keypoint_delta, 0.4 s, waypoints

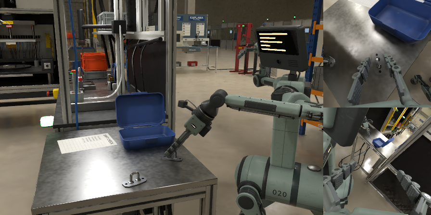R 452 132 1484, -69 46 -55, -70 -27 66, 116. L 39 384 916, -57 79 23, 37 0 93, 42. Camera 420, 0 25 97, 100 0 0

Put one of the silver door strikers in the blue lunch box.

L500500500485499461516499539
